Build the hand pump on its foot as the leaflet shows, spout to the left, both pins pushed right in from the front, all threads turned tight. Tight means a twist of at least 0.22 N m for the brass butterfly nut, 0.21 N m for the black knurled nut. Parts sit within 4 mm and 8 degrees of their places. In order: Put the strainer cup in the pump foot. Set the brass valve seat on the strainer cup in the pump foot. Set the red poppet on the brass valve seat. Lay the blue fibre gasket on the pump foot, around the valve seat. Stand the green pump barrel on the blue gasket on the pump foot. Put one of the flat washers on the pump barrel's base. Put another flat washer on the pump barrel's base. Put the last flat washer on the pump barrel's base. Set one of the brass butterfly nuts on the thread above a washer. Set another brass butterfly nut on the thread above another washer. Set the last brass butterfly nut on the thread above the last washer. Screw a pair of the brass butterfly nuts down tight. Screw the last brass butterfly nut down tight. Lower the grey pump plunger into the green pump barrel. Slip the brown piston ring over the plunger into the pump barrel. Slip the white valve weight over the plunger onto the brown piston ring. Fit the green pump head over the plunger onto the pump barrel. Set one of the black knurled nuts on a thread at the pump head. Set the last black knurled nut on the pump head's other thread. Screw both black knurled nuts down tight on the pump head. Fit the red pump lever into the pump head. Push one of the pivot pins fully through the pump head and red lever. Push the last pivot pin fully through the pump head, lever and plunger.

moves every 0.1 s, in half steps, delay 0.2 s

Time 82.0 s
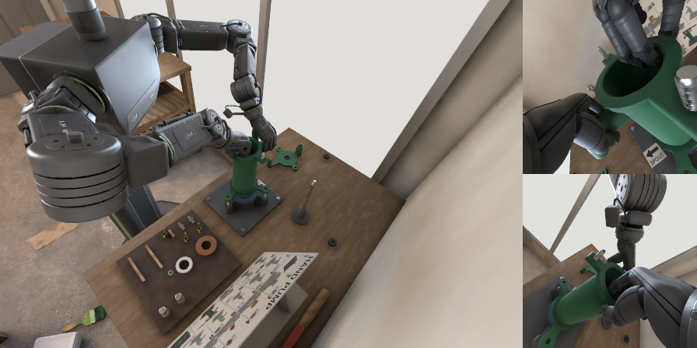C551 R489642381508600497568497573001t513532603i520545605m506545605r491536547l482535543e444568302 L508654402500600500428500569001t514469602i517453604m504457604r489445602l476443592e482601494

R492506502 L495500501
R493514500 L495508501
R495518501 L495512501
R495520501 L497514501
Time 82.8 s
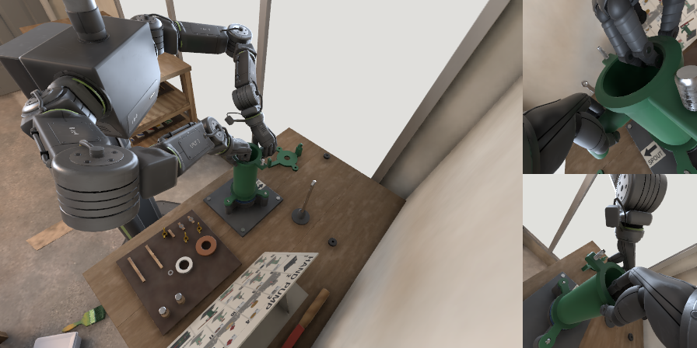C551 R490648381508600496569497572001t513532603i520545605m506545605r491536547l482535543e446573302 L509661402500600500429500570001t514469602i517453604m504457604r489445602l476443592e482604494

Re510500510 Le503502495
hold
L497496501
hold
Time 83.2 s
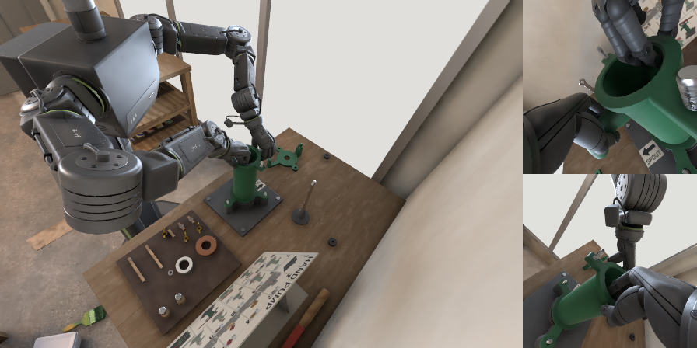C551 R489651382509600496569497572001t513532603i520545605m506545605r491536547l482535543e447576302 L508663403500600500429500570001t514469602i517453604m504457604r489446602l476443592e481606493

hold
R497508501t501526487i496485492m498486492 L498506499t503474487i499517493m500505497r500504499
Rt500509497i499495498m499495498 Lt501491497i500506498m500502499r500501500l500501500
Rt500499500i500501500m500501500 Lt500501500i500499500m500499500r500499500l500499500
Rt500499500i500502500m501502500 Lt500501500m500498500r500498500l500498500
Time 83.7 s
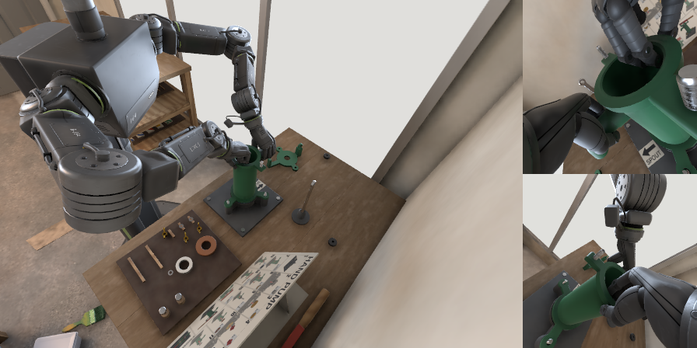C551 R489651382509600496569496572000t513532603i520544605m506545604r491536547l482535543e447576302 L509663403501600500429501570001t514469602i518453604m504458603r489446602l476443592e481606493

Rt500498500i500502500m501502500 Lt500501500i499498500m500497500r500497500l500498500
Rt500498500i500502500m500502500 L497498501t500502500i500497500m500497500r500497500l500497500
Rt500494500i500507500m500507500r500499501l500499501 Lt500506500i500493500m500492501r500494500l500495500
Rt500490500i500511500m500511500r500498503l501498502 Lt499515501i500487500m500486501r500490500l501490500
